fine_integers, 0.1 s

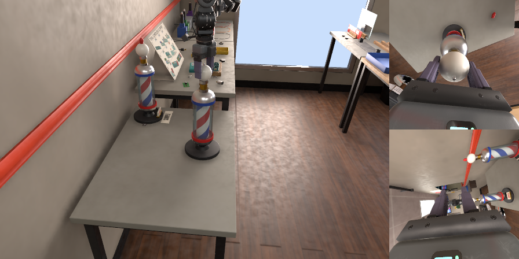R 362 62 526, 59 81 0, 0 0 -100, 34. L 321 698 390, 0 0 -100, -57 -82 0, 65. Base. Camera 251 1806 822, 8 -84 -54, -100 -10 0
36193,6151,52613,-15109,4913,-4934,3422,32087,69752,38964,-29990,9339,5,6472,0,0,0

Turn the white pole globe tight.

36169,6153,52614,-15108,4916,-4934,3422,32047,69745,38967,-27939,14356,13,7972,-4,9,1
